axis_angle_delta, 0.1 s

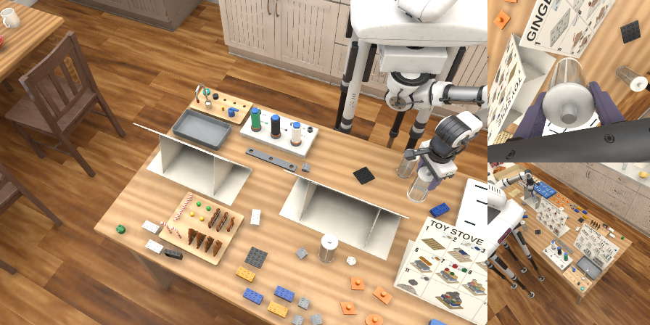R 634 25 1192, 0 0 -100, -91 -40 0, 55. Base. Camera 1329 -351 2249, -55 -14 -82, -14 99 -8

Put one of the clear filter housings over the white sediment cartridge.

position: -0.2 -5.4 1.7; rotation: 0.04 -0.02 -1.00 1.2; gripper: 4.5
